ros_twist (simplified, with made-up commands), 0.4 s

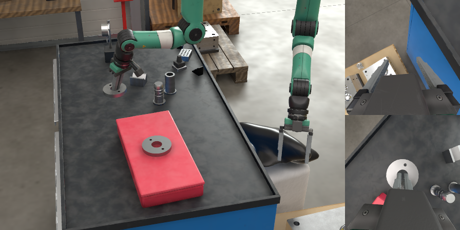R 75 -475 121, -19 -31 -93, -86 51 0, 7. L 238 200 3, 48 0 -88, 0 -100 0, 80. Base. Camera 1633 73 1099, -81 -17 -56, -19 98 -2

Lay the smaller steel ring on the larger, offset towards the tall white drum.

right_twist: {linear: {x: 0.185, y: 0.152, z: 0.002}, angular: {x: 0.00, y: 0.01, z: 0.70}}
right_gripper: {position: 0.022}
left_twist: {linear: {x: 0.000, y: 0.000, z: 0.000}, angular: {x: 0.00, y: 0.00, z: 0.00}}
left_gripper: {position: 0.080}
cmd_vel: {linear: {x: 0.000, y: 0.000}, angular: {z: 0.000}}
